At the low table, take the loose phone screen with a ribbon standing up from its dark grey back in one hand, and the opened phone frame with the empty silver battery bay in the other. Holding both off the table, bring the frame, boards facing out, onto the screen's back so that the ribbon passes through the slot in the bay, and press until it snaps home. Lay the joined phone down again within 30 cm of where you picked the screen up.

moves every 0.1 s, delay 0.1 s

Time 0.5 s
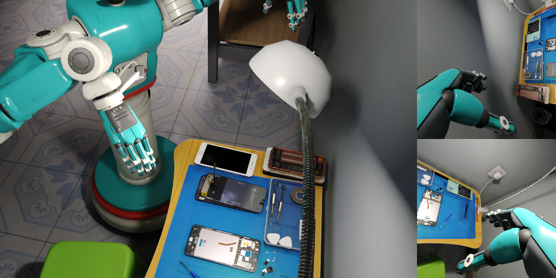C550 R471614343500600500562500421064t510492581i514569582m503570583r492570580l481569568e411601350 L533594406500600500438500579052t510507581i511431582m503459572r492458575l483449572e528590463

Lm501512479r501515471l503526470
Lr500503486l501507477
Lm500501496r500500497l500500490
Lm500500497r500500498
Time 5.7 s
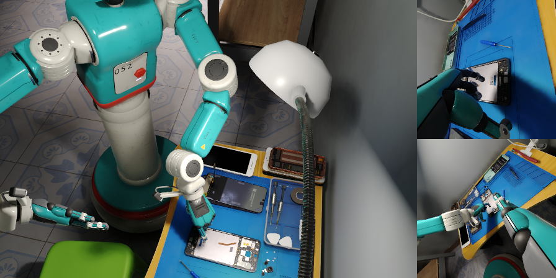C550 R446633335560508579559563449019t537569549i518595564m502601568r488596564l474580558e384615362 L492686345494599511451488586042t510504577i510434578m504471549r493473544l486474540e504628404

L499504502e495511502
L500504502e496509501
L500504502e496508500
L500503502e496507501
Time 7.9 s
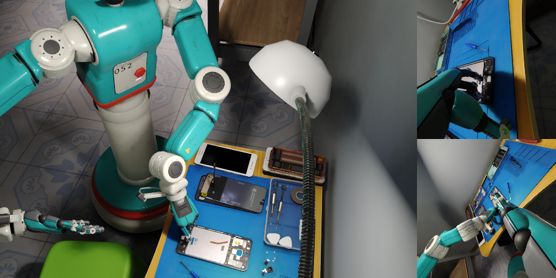C550 R441638334565474571565567465019t537569549i518595564m502601568r488596564l474580558e385619362 L480690348494599511451488586043t510504577i509432577m504471549r493473544l486474540e498639406

R490509500516504493500 L473499508i502505501e485507499
R490509500516504493500 L473499508e484505498
R491509500516504492500 L472500507i503506502e483503497
R491509500517504492500 L474500507
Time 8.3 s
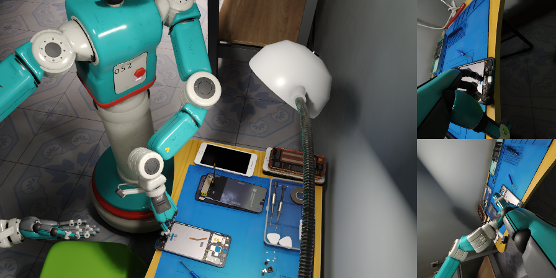C550 R437642332565451558571567477019t537569549i518595564m502601568r488596564l474580558e386622362 L469690350494599511451488586043t510504577i509432577m504471549r493473544l486474540e492641405

R491508500517504492500 L476500507i503506502
R490508500516504492500 L481499505i502506501
R490508500516504492500 L487497504
R491508500516504492500 L493493503
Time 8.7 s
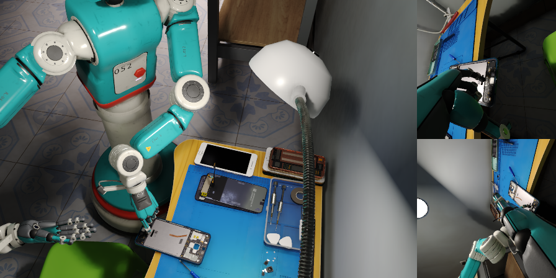C550 R433645331561433542577563487019t537569549i518595564m502601568r488596564l474580558e387626362 L460690352494599511451488586041t510504577i511435578m504471549r493473544l486474540e487641405

R491508500517504492500 L498487502i501502500
R491508500517504492500 L500478502i499498500
R492507501515503493500 L501473501i499496499
R495504501509502496500 L501481501
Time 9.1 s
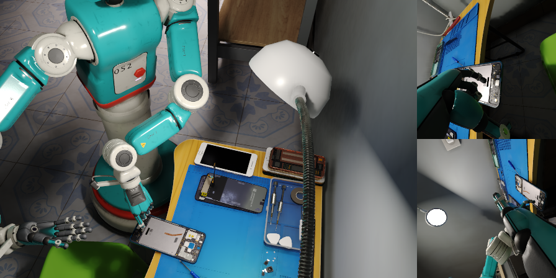C550 R428649330553417517584554498019t537569549i518595564m502601568r488596564l474580558e388632364 L458683353494599511451488586040t510504577i511437579m504471549r493473544l486474540e489639404

hold
hold
R501498502500500500500
hold
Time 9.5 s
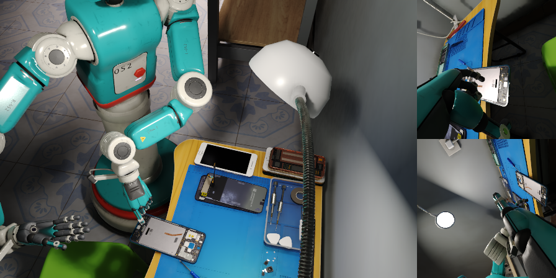C550 R427650329552415512585552500019t537569549i518595564m502601568r488596564l474580558e389633364 L458680352494599511451488586041t510504577i510435578m504471549r493473544l486474540e489638403

R500499502
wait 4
R501498502
hold
L500499501
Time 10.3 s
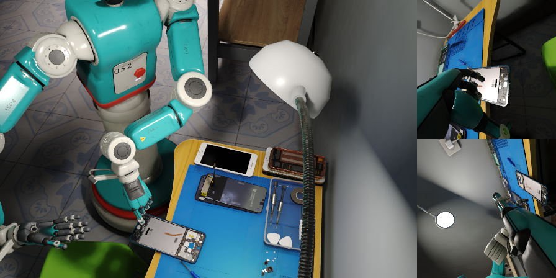C550 R427649330552415512585552500019t537569549i518595564m502601568r488596564l474580558e388632364 L458680352494599511451488586041t510504577i510435578m504471549r493473544l486474540e489638403

R500498501
hold
hold
R497502501507502497500 L508481504
R494505501512503494500 L516463506500502500500e523485498
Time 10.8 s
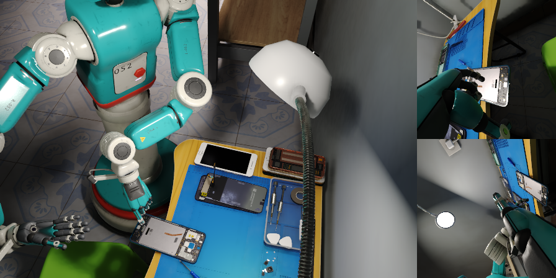C550 R426650329550414508586551501019t537569549i518595564m502601568r488596564l474580558e388633364 L459677353494599511451488586041t510504577i510435578m504471549r493473544l486474540e491638403

R495504502509502495500 L521458508500503500500e531474498
L524463509500504500500e531473500
L529472511500505500500e531484508
L535481513501506500500
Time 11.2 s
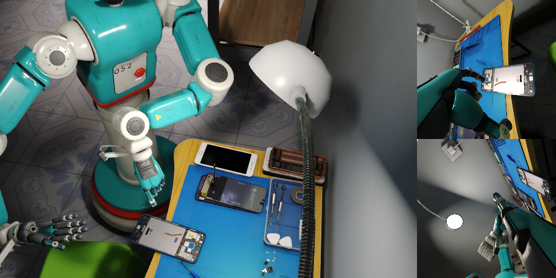C550 R425651329547412500588547504019t537569549i518595564m502601568r488596564l474580558e389634365 L470662356495599511456488589041t510504577i510434578m504471549r493473544l486474540e504629404

L541489515501506500500
L544495516500507501500
L545497517500508501500
L545498517501508500500
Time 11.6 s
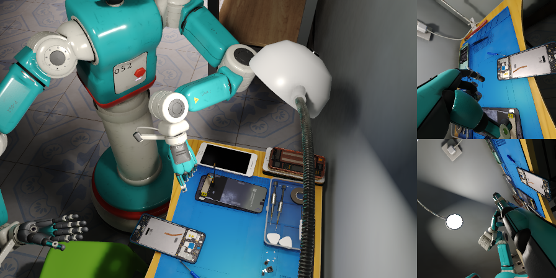C550 R425651329547412500588547504019t537569549i518595564m502601568r488596564l474580558e389634365 L488659363495599512466487593041t510504577i510434578m504471549r493473544l486474540e519628416

L545498516501507500500
L545499516501507500500
L544502516500507500500
L541506515500506500500
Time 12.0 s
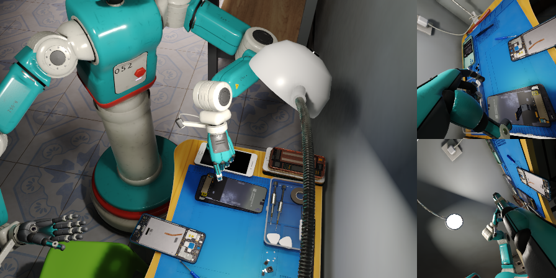C550 R425651329547412500588547504019t537569549i518595564m502601568r488596564l474580558e389634365 L505659368496599514475485596041t510504577i510434578m504471549r493473544l486474540e527626426

L536516513501506500500e508500522
L531526511501505500500e504504517
L526534509500504500500e500510512
L523539509500504500500e497513508
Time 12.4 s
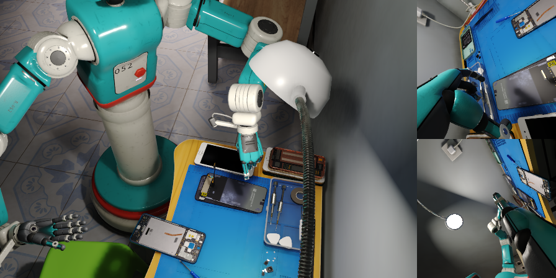C550 R425651329547412500588547503019t537569549i518595564m502601568r488596564l474580558e389635365 L521669374497599515483485597041t510504577i510434578m504471549r493473544l486474540e530628439

R500499501 L522542509500504500500
L521539508500503499500
L513524505
L504508503
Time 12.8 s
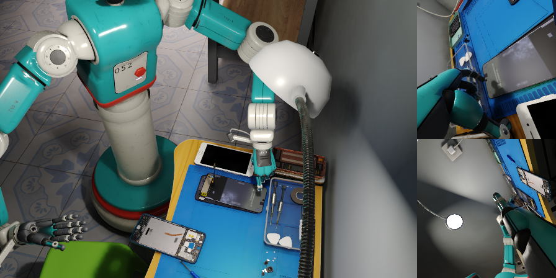C550 R425651329547412500588547504019t537569549i518595564m502601568r488596564l474580558e389635365 L529685376498599515487485598041t510504577i510434578m504471549r493473544l486474540e529633440

hold
hold
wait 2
L499499500
hold
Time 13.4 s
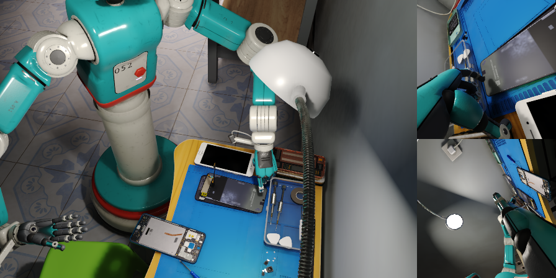C550 R425651329547412500588547504019t537569549i518595564m502601568r488596564l474580558e389635365 L529685376498599515487485598041t510504577i510434578m504471549r493473544l486474540e529633440

hold
L499499501
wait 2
L500500501
L500502501
L500504501
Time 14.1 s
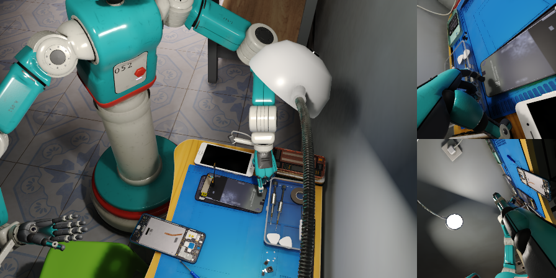C550 R425651329547412500588547504019t537569549i518595564m502601568r488596564l474580558e389635365 L529685376498599515487485598041t510504577i510434578m504471549r493473544l486474540e529633440

L500505501
L500504501
L500504501
L500503501
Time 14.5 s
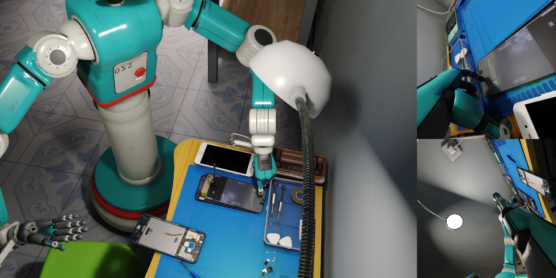C550 R425651329547412500588547504019t537569549i518595564m502601568r488596564l474580558e389635365 L529687376498599515487485598041t510504577i510434578m504471549r493473544l486474540e528634440

L500503501
L500503502
L499503502
L499502501
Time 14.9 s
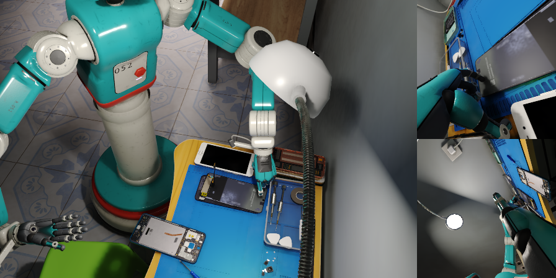C550 R425651329547412500588547504019t537569549i518595564m502601568r488596564l474580558e389635365 L529689376498599515487485598041t510504577i510434577m504471549r493473544l486474540e528635440

L500499501
Li500500501
hold
hold
hold
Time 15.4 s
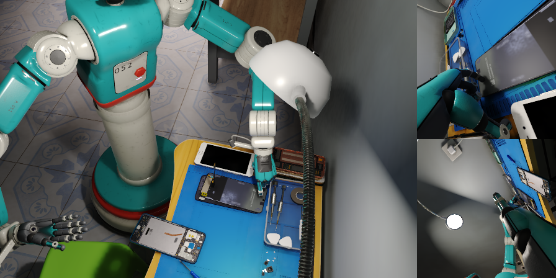C550 R425651329547412500588547504019t537569549i518595564m502601568r488596564l474580558e389635365 L529689376498599515487485598041t510504577i510434578m504471549r493473544l486474540e528635440

Li499499500
L499500501
L497500501
L495501500
L490501501
L484500502501498501500i501500500
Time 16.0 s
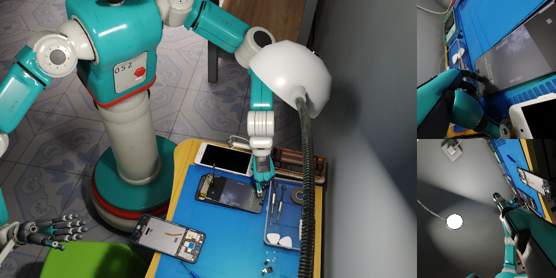C550 R425651329547412500588547504019t537569549i518595564m502601568r488596564l474580558e389635365 L527689376498599515487485598042t510504577i508433578m504471549r493473544l486474540e528635440

L478500502501497501500
L474500501500496500500i502501500
L473500501500496500500
L473499502500496500500i501501500
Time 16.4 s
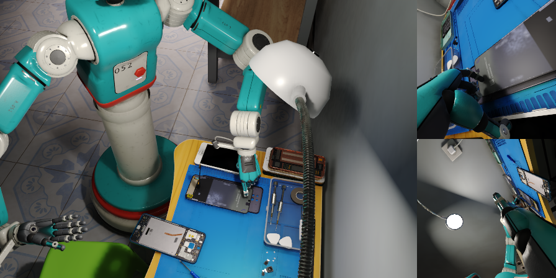C550 R425651329547412500588547504019t537569549i518595564m502601568r488596564l474580558e389635365 L517689376497599515482484597042t510504577i510434578m504471549r493473544l486474540e526637439

L473499502500496500500
L473499502500496500500
L473500502500496501500
L473500501500497500500
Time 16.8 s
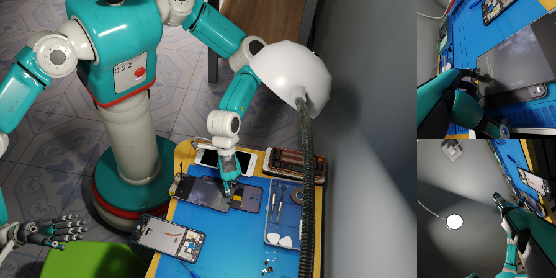C550 R425651329547412500588547504019t537569549i518595564m502601568r488596564l474580558e389635365 L506689377496599515476484596041t510504577i510434577m504471549r493473544l486474540e524641438

L473500502500497500500
L475499502500496500500
L479500502
L485499501500498500500
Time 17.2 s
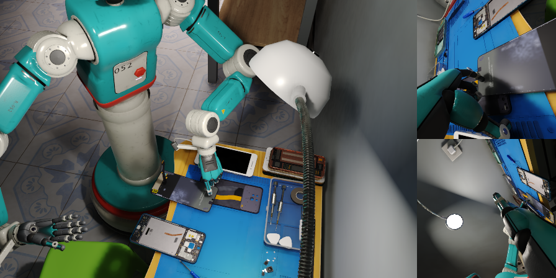C550 R425651329547412500588547504019t537569549i518595564m502601568r488596564l474580558e389635365 L496689377495599515472484595041t510504577i510434577m504471549r493473544l486474540e521644435

L491496501i499500501
L496492501
L499483501e505492496
L500478501
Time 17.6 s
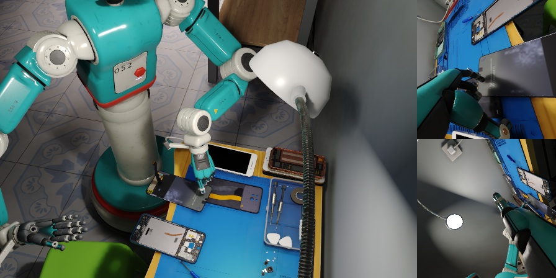C550 R425651329547412500588547504019t537569549i518595564m502601568r488596564l474580558e389635365 L493685377495599515471484594041t510504577i509434578m504471549r493473544l486474540e520644433

L501485502
hold
L500499501
hold
Li503506504m500505504r500504505l502503504
Li505494501m500502507r500501509l501500507
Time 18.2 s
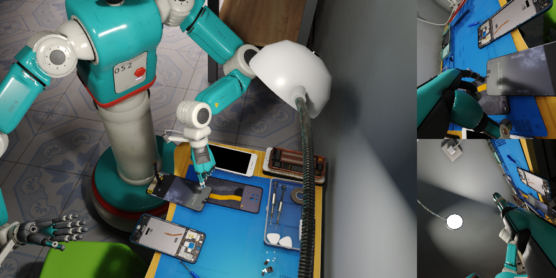C550 R425651329547412500588547504019t537569549i518595564m502601568r488596564l474580558e389635365 L493681377495599515471484594041t510504577i509434578m504471549r493473544l486474540e521642433

Li506482494m499494512r499495513l499496511
Li504478491m499491514r499493513l498494511
Li503484492m500489513r499490513l498492511
Li501491494m500486511r500488511l499490509
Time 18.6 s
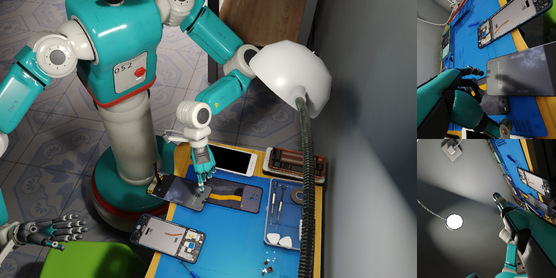C550 R425651329547412500588547504019t537569549i518595564m502601568r488596564l474580558e389635365 L493681377495599515471484594052t510504577i516417574m503467564r492470559l485471553e521642433

Lm500484510r500485510l499488508
Lm500482508r499483508l499486506
Li500499499m500480505r499482505l498485504
Lm500482503r499482503l497484502
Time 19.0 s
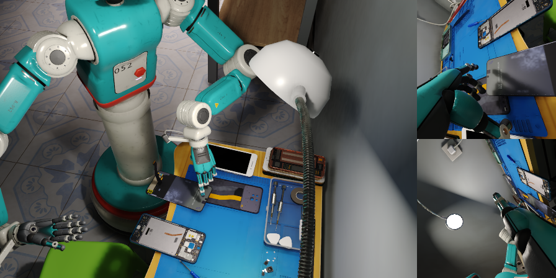C550 R425651329547412500588547504019t537569549i518595564m502601568r488596564l474580558e389635365 L493681377495599515471484594064t510504577i516411570m503448576r492452572l484456563e521642433

Lm500486502r499485502l497484500
Lm500490502r500489502l497487499
Lm500492501r500492501l498490499
Lm500492501r500493501l498493500
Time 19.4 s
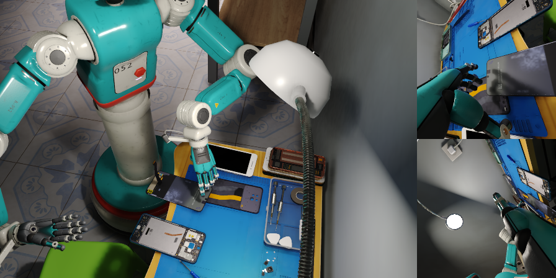C550 R425651329547412500588547504019t537569549i518595564m502601568r488596564l474580558e389635365 L493681377495599515471484594064t510504577i516410569m503429580r491434575l480438564e521642433

Lm500492500r499493500l499494500
Lm500492500r499493500l499494499
L501500501m500493499r499493500l499494498
Lr500493499l498494498
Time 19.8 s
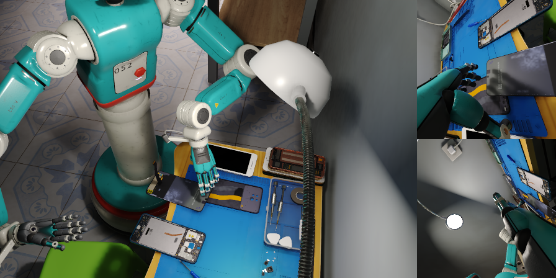C550 R425651329547412500588547504019t537569549i518595564m502601568r488596564l474580558e389635365 L493681377495599515471484594064t510504577i516410569m503419580r490424576l478429563e521642433

Lr500493498l498495497
Lr500494498l498495497
Ll499495496
L494500499498504502500r500498499
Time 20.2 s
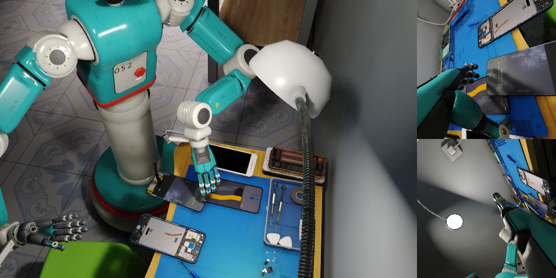C550 R425651329547412500588547504019t537569549i518595564m502601568r488596564l474580558e389635365 L493682377495599515471484594064t510504577i516410569m503416579r490416574l476423560e521642433

L485503496495511503500
L480505495493515504500
L479505494492517505500
L478505494492517505500
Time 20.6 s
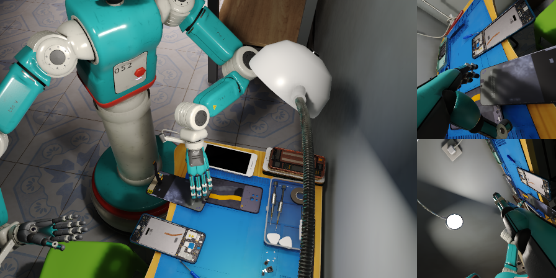C550 R425651329547412500588547504019t537569549i518595564m502601568r488596564l474580558e389635365 L487683375493599509487490599064t510504577i516410569m503416579r490414573l476419557e520644433

L478505494493517505500
L478505494493516505500
L479505494493516505500
L484504496494512504500
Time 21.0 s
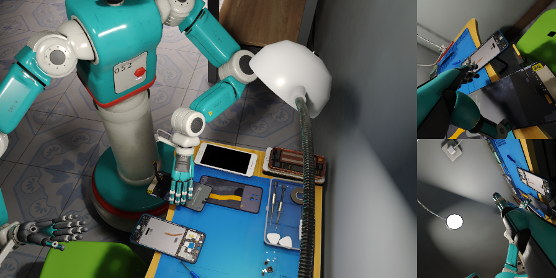C550 R425651329547412500588547504019t537569549i518595564m502601568r488596564l474580558e389635365 L477686371487599501512501599064t510504577i516410569m503416579r490414573l476419557e517646431

L493502499497506502500
hold
hold
L499501508497501503500
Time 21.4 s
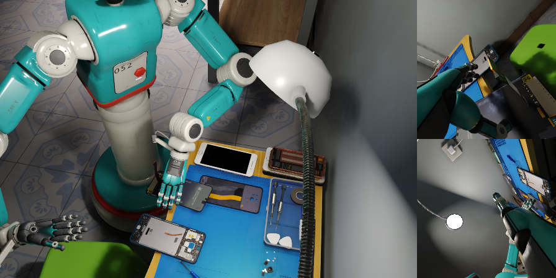C550 R425651329547412500588547504019t537569549i518595564m502601568r488596564l474580558e389635365 L474687370484599498520505598064t510504577i516410569m503416579r490414573l476419557e517646431

L497503516494502507500
L496505519493503509500
L496505518494503509500
L497505515495502508500
